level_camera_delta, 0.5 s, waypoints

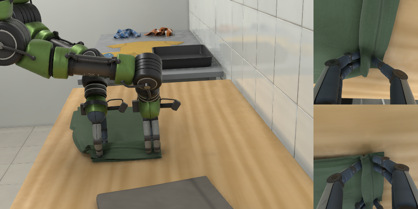R -36 479 1098, 2 100 -3, 6 -3 -100, 24, tips 0 -16 145, 12 24 147, -12 25 147. L -181 479 1091, 0 100 -3, 6 -3 -100, 24, tips 0 22 146, 12 -19 146, -12 -18 146. Base. Camera 500, -1 31 95, 100 5 0

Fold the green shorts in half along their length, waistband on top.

R500504504502500501477t500510500i500491500m500497500 L498506506501500500496t500504499i500507501m500510500 B500500500
